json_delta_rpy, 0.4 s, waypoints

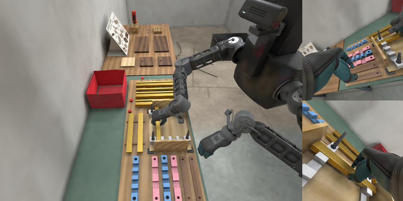R 598 -27 845, 0 -20 -98, 96 -26 6, 10, tips 15 29 124, 16 64 125, 7 45 63, -10 43 55. L 476 275 971, 0 0 -100, -100 0 0, 12, tips 15 -28 124, 15 -66 125, 6 -44 74, -10 -40 66. Base. Camera 811 599 1698, -19 -68 -70, -96 28 -1

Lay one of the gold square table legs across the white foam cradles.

{"right": {"position": {"x": 0.4, "y": -0.3, "z": -3.9}, "rotation": {"roll": 0.5, "pitch": -0.1, "yaw": 0.0}, "grip": 0.00, "thumb": {"thumb_x": 0.0, "thumb_y": 0.8, "thumb_z": -0.5}, "index": {"index_x": 0.0, "index_y": -1.1, "index_z": -0.5}, "middle": {"middle_x": 0.0, "middle_y": 0.1, "middle_z": 0.0}, "ring": {"ring_x": 0.0, "ring_y": -0.8, "ring_z": 0.5}}, "left": {"position": {"x": 0.2, "y": 0.1, "z": 0.1}, "thumb": {"thumb_x": 0.1, "thumb_y": 0.2, "thumb_z": 0.0}, "index": {"index_x": -0.5, "index_y": 1.2, "index_z": -0.1}, "middle": {"middle_x": -0.2, "middle_y": 0.3, "middle_z": -0.3}, "ring": {"ring_x": 0.0, "ring_y": 0.0, "ring_z": 0.1}}}
